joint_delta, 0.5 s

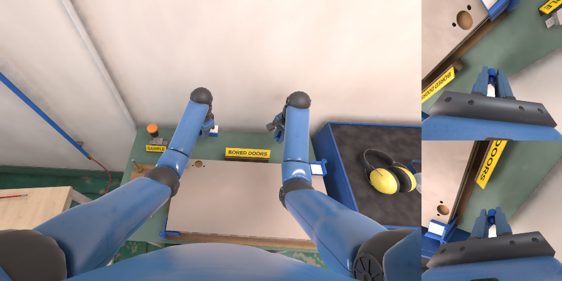R joints 10 26 81 0 -107 44, 580 -302 980, 0 0 -100, 81 59 0, 20. L joints -20 34 68 0 -102 -32, 599 32 980, 0 0 -100, 79 62 0, 20. Torso joints 791. Base. Head 0 57. Camera 100 0 1703, 54 0 -84, 0 -100 0

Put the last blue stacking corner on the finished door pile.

R503495513501494497495 L496495514498492503495 B490496499
